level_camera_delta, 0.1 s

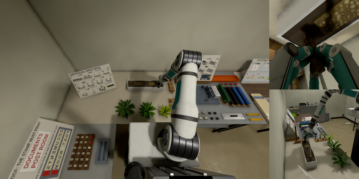R 297 911 696, 0 87 48, 0 -48 87, 20, tips 0 -16 146, 15 -5 146, 11 15 147, -11 15 147, -15 -4 147. Base. Head 0 57. Camera 1049, 0 84 54, 100 0 0

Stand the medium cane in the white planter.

R500501500500500500498t500499500i501500500m500501500r499500500l499500500 B500500500
